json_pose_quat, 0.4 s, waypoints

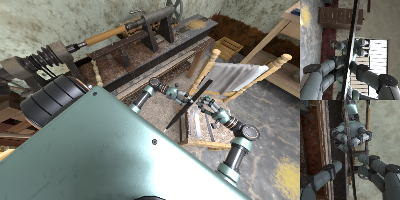R 478 -29 873, 14 99 -5, -3 6 100, 28, tips 0 -23 146, 12 22 147, -12 22 147. L 450 14 872, 10 -99 0, 0 0 100, 0, tips 0 6 141, 12 -10 146, -12 -12 145. Camera 105 39 1368, 38 29 -88, 60 -80 0
{"right": {"position": [0.478, -0.029, 0.873], "rotation": [0.062, 0.038, 0.724, 0.686], "gripper": 0.028, "thumb": [0.000, -0.023, 0.146], "index": [0.012, 0.022, 0.147], "middle": [-0.012, 0.022, 0.147]}, "left": {"position": [0.450, 0.014, 0.872], "rotation": [0.708, 0.705, 0.038, 0.036], "gripper": 0.000, "thumb": [0.000, 0.006, 0.141], "index": [0.012, -0.010, 0.146], "middle": [-0.012, -0.012, 0.145]}}

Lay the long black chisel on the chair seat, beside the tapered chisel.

{"right": {"position": [0.483, 0.002, 0.873], "rotation": [0.072, 0.030, 0.742, 0.666], "gripper": 0.018, "thumb": [0.000, -0.019, 0.146], "index": [0.012, 0.017, 0.147], "middle": [-0.012, 0.017, 0.147]}, "left": {"position": [0.449, 0.014, 0.873], "rotation": [0.708, 0.705, 0.037, 0.036], "thumb": [0.000, -0.008, 0.134], "index": [0.012, 0.012, 0.134], "middle": [-0.012, 0.004, 0.138]}}
